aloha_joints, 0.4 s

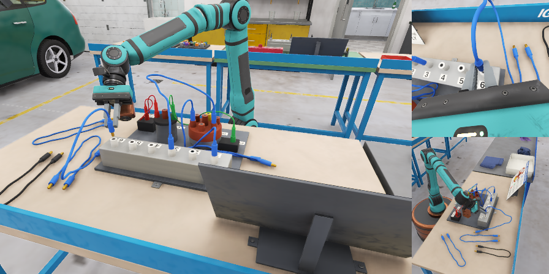R joints 32 7 101 52 53 99, 770 -277 145, 69 30 -65, 40 -92 0, 14. Base. Camera 1303 220 485, -81 -29 -50, -34 94 0
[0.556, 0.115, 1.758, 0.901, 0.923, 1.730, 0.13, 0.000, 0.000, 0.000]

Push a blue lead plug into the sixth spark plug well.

[0.557, 0.122, 1.781, 0.925, 0.903, 1.696, 0.00, 0.000, 0.000, 0.000]
